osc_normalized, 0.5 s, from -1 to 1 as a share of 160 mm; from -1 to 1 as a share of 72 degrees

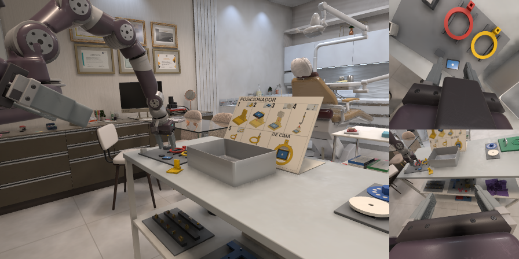R 336 -64 291, 40 77 -50, 87 -48 -4, 94. L 273 620 67, 6 33 -94, 98 -18 -1, 52. Base. Camera 597 -381 320, -19 97 -17, 98 18 -4

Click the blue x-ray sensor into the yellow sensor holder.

[0.000, 0.000, 0.000, 0.000, 0.000, 0.000, -1.00, -0.001, 0.009, -0.220, 0.006, -0.002, 0.007, -0.11, 0.000, 0.000, 0.000]
